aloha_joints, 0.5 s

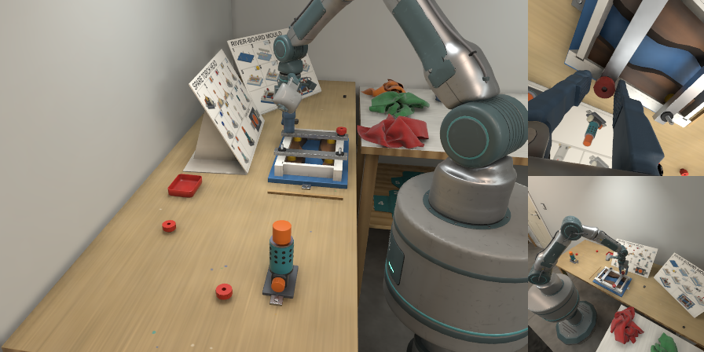R joints 46 40 92 0 47 -58, 443 -434 80, 0 0 -100, -20 98 0, 39. Torso joints 165. Base. Camera 355 831 598, 12 -87 -48, -99 -13 0
[0.808, 0.705, 1.609, -0.007, 0.824, -1.005, 0.43, 0.165, 0.000, 0.000, 0.000]

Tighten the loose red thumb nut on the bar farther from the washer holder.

[0.841, 0.710, 1.601, -0.009, 0.832, -2.220, 0.43, 0.165, 0.000, 0.000, 0.000]
